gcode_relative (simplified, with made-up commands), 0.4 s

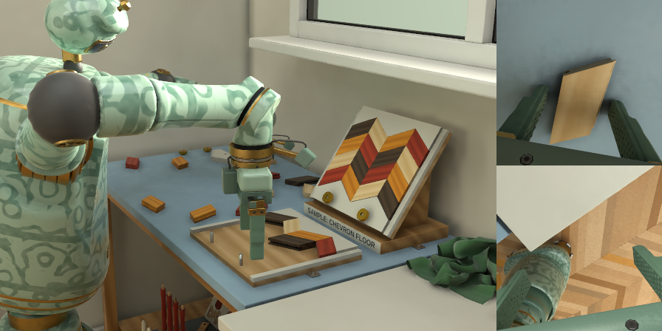R 417 -382 215, 0 0 -100, 0 -100 0, 110. L 556 437 15, 1 0 -100, -50 -87 0, 66. Base. Camera 280 -1358 628, 13 95 -29, 99 -13 0

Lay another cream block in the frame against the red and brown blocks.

T2 G91 G1 X0.0 Y-0.1 Z-0.1 A0.0 B0.0 C0.0 S29.7
